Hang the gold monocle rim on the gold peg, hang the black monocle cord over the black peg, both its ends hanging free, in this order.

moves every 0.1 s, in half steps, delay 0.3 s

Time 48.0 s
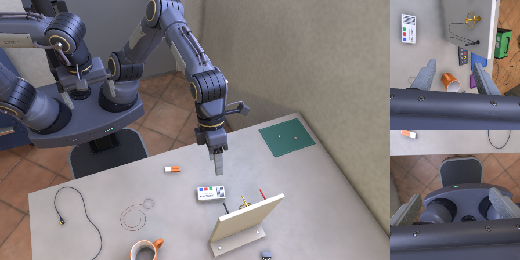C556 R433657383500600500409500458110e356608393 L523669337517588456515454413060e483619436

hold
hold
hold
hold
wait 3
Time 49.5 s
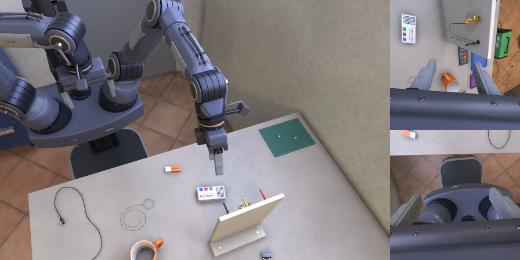C556 R433657383500600500409500458110e356608393 L523669337517588456515454413060e483619436

hold
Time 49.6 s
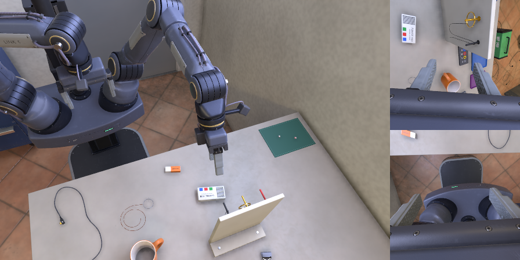C556 R433657383500600500409500458110e356608393 L523669337517588456515454413060e483619436

done
